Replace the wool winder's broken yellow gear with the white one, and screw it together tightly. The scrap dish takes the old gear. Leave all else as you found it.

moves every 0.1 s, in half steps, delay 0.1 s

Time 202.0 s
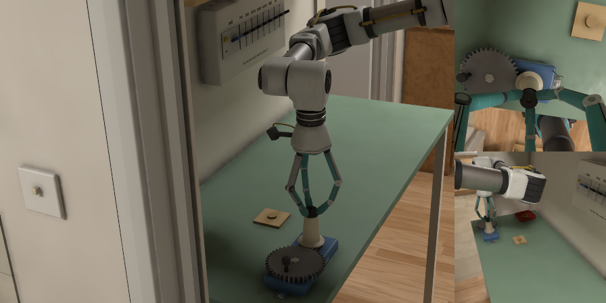C524 R532678563500600500576500565019t500482698i513508698m487507698e554605649

R504496498501530502500t500512496i489490495m511491495
R504496498501538502500
R502496499501540502500i488492495
R502496499500540500500t500515496i484492494m511488495
R500496500500538500500t500517494i480492492m512486493
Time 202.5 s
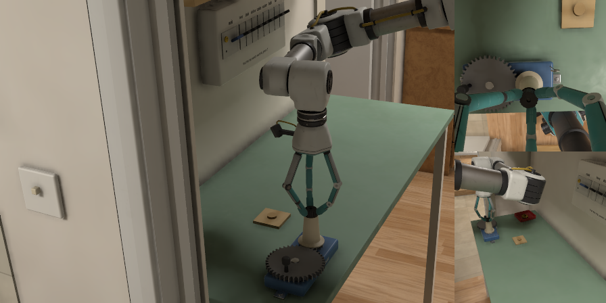C524 R532678563500600500589500546020t500481698i515505698m489508698e554606649

R500496500500532500500t500519493i477492491m514483492
R502498499500494500500i476493491m512482493
Rt500518494m511480493
Ri475494491
hold
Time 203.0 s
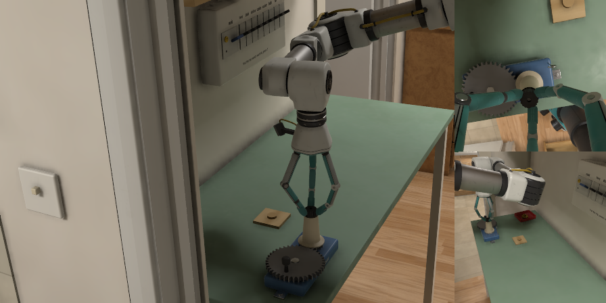C524 R532678563500600500594500535019t500482698i516504698m491509697e554607649

Ri476494491m511480492
R504498498500504500500t500522492i472491488m515477489
R504498498500512500500t501525491i469490487m518475488
R502496499500522500500i468490486m518474487
R502496499501530502500t501525491m518473488
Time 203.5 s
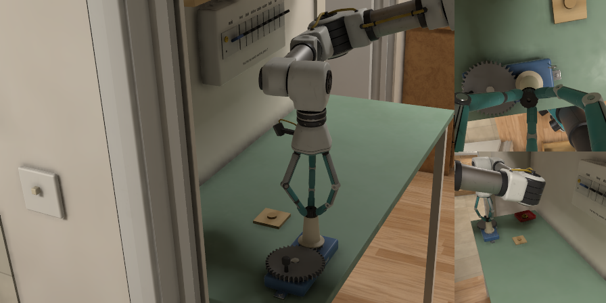C524 R532678563500600500593500537018t500482698i515505698m490509697e554607649

R502496499501534502500t501525491i467491486m517472487
R502496499500534500500
R502498499500500500500t501525491i465493486m515470488
Rt501525491i465494486m514469488
Rt501525491i464495486m513468488
